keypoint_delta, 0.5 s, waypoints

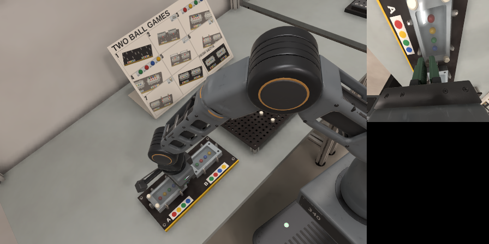R -147 726 353, 0 100 1, -67 -1 74, 10. Base. Camera 751, -15 78 60, 98 19 0

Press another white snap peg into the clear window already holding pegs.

R500510501493500505507500491 B500500500
